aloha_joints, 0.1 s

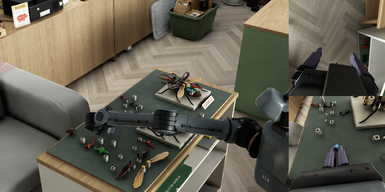R joints 106 25 123 52 12 71 113, 376 -783 894, -61 -36 -71, -51 86 0, 13. L joints 22 -10 -37 90 13 -114 26, 462 -37 707, 0 0 -100, 0 -100 0, 94. Torso joints 251. Base. Camera 1135 634 2110, -47 -70 -54, -84 55 2
[0.388, -0.181, -0.643, 1.571, 0.229, -1.997, 0.450, 1.00, 1.846, 0.435, 2.154, 0.904, 0.212, 1.248, 1.971, 0.14, 0.251, 0.000, 0.000, 0.000]

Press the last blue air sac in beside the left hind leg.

[0.388, -0.181, -0.643, 1.571, 0.229, -1.997, 0.450, 1.00, 1.852, 0.432, 2.149, 0.909, 0.212, 1.251, 1.969, 0.00, 0.251, 0.000, 0.000, 0.000]
